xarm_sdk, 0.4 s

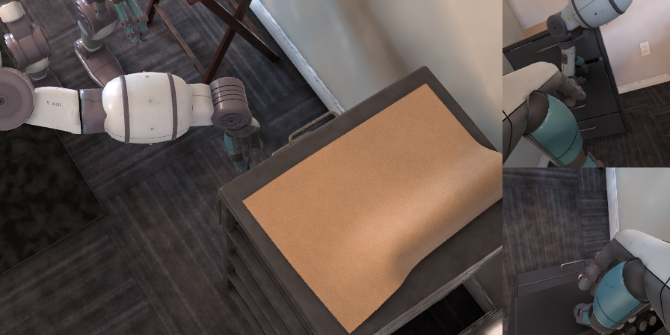R 752 165 551, 61 -23 -76, -48 66 -58, 22, tips 21 37 153, 30 79 154, 6 80 154. L 308 89 644, 36 -16 -92, -92 -23 -31, 119, tips 22 14 152, 30 -130 154, 6 -130 154. Camera 1289 -234 2190, -30 23 -93, 55 83 3
right.set_servo_cartesian([752.4, 165.3, 550.8, -142.7, 16.9, -131.2])
right.set_gripper_position(159)
right.move_thumb(21.4, 36.7, 152.7)
right.move_index(29.9, 79.3, 154.4)
right.move_middle(5.9, 79.5, 154.2)
left.set_servo_cartesian([308.1, 88.6, 644.0, -161.1, -13.4, -80.4])
left.set_gripper_position(850)
left.move_thumb(21.7, 13.5, 152.0)
left.move_index(30.0, -129.9, 153.5)
left.move_middle(5.9, -130.1, 154.5)

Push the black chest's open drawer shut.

right.set_servo_cartesian([785.7, 165.5, 551.8, -142.5, 17.2, -131.0])
right.set_gripper_position(180)
right.move_thumb(18.3, 33.4, 153.4)
right.move_index(29.9, 78.8, 154.4)
right.move_middle(5.9, 79.7, 154.2)
left.set_servo_cartesian([308.1, 88.6, 644.1, -161.1, -13.4, -80.4])
